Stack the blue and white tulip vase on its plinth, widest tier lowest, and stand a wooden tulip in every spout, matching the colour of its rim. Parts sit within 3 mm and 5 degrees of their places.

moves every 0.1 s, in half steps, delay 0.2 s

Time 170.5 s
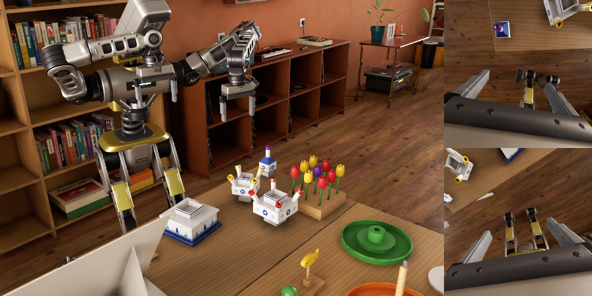C524 R442605584500600500413500450110e374561560 L509631617500600500413500450110e523564687

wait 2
L504498501500498500500
L511496503499496499500
L518494507497492500500
L526492511497488500500e499506524
L533490512496486499500e498504528
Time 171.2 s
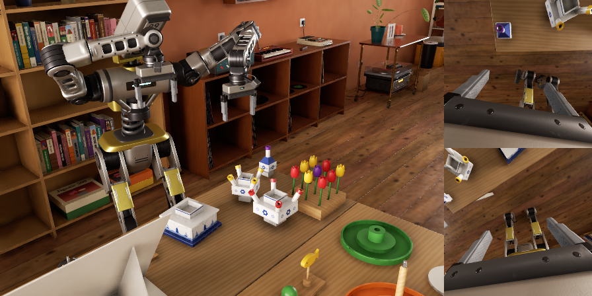C524 R442605583500600500413500450110e374561560 L511630618501600499414500448110e523564688

L537488517496482499500e496506533
L543488519494480500500e499516535
L546490522493478501500e499522541
L547492526493478501500e498524542
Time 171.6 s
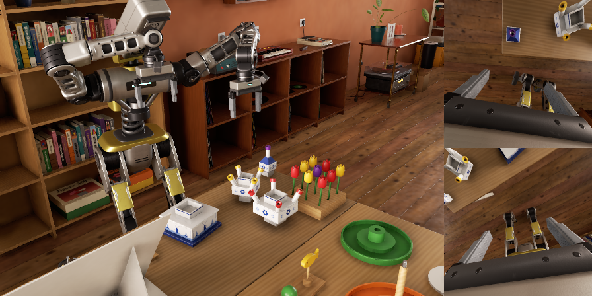C524 R442605583500600500413500450110e374561560 L518628621501600496421498439110e523566694

L547494529493476501500e499530541
L546498531493474504500e499534541
L544502529492474506500e500542540
L540508528492476509500e502548535
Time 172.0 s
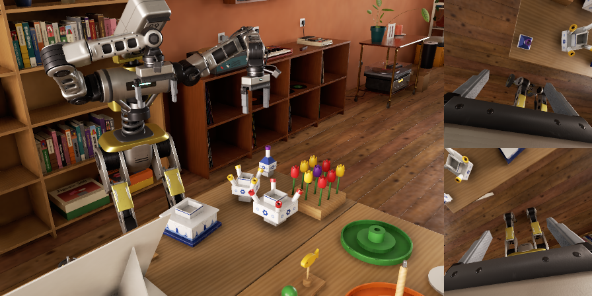C524 R442605583500600500413500450110e374561560 L528626627500600490433493426110e523572703

L537512525492478511500e503552528
L531518519493480513500e504554521
L526524514493482513500e506558514
L518528504495484514500e509560506
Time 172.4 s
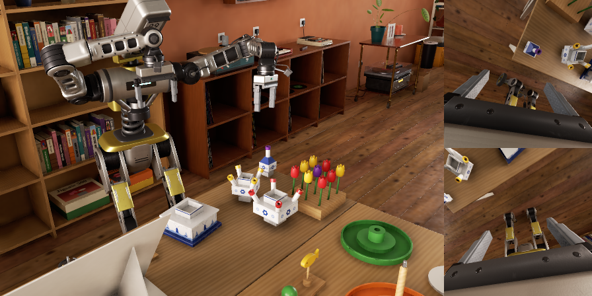C524 R442605584500600500413500450110e374561560 L536628632495598483447483417110e523582710

L513530496495486514500e513562496
L507532487496490516500e514560483
L500528477497496514500e517560474
L494528469499498513500e518556464
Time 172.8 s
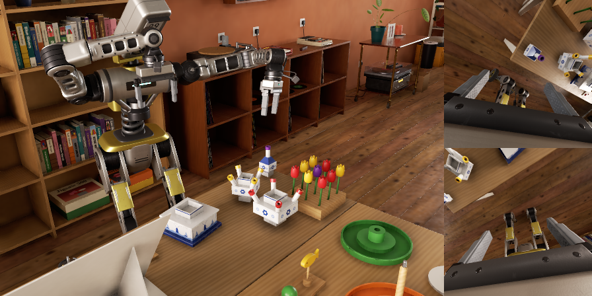C524 R442605584500600500413500450110e374561560 L540634632486597478459474412110e525595712

L490524459500502511500e518544456
L487518453503504508500e518536447
L485510449503506506500e516530443
L482506446504508504500e516518438
